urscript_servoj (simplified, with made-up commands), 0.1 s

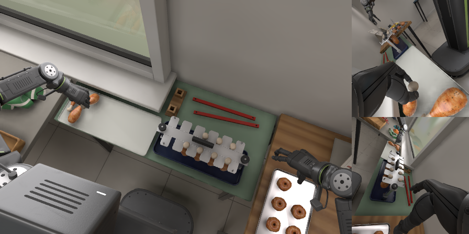R joints 105 93 -114 108 117 -57 -55, 409 -377 1033, 0 0 -100, 50 86 0, 81, tips 13 -11 103, 20 88 105, 5 90 105, -9 34 55, -18 33 50. L joints 55 71 -89 77 129 -60 -107, 406 398 849, 0 1 -100, 0 100 1, 10, tips 12 -23 104, 13 -55 105, 6 -37 57, -8 -35 51, -18 -33 46. Torso joints 802. Base. Camera 159 -131 1839, 32 15 -93, 38 -92 -2
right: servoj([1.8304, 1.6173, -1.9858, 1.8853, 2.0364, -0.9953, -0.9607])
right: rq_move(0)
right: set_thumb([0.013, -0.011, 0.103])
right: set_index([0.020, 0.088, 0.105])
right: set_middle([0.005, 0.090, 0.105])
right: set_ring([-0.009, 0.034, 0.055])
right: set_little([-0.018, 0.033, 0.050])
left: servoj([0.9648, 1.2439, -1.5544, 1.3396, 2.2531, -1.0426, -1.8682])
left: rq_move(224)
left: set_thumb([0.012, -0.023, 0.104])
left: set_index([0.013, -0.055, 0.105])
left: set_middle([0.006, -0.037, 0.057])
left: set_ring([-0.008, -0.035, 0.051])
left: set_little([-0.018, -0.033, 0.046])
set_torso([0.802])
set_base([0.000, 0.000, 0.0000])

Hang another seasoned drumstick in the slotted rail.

right: set_thumb([0.012, -0.011, 0.103])
right: set_index([0.021, 0.090, 0.104])
right: set_middle([0.005, 0.090, 0.106])
right: set_little([-0.018, 0.033, 0.049])
left: servoj([1.0716, 1.2254, -1.5150, 1.3468, 2.2112, -1.1414, -1.7510])
left: rq_move(255)
left: set_thumb([0.013, -0.030, 0.103])
left: set_index([0.013, -0.050, 0.104])
left: set_ring([-0.009, -0.035, 0.050])
left: set_little([-0.018, -0.033, 0.045])
set_base([0.000, 0.000, 0.0004])
